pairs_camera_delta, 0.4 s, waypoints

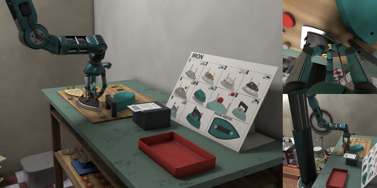R -209 1 1418, -1 97 26, 36 25 -90, 10, tips 0 -13 152, 11 7 153, -12 7 154. Base. Camera 440, 1 -96 -26

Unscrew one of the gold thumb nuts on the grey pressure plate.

position x=+0 y=+0 z=+1 rotation rx=+0.1 ry=+0.7 rz=+0.3 grip=+1 thumb thumb_x=+0 thumb_y=-1 thumb_z=+0 index index_x=+1 index_y=+0 index_z=-1 middle middle_x=+0 middle_y=+0 middle_z=-1 | base forward=+0 left=+0 turn_left=+0.0
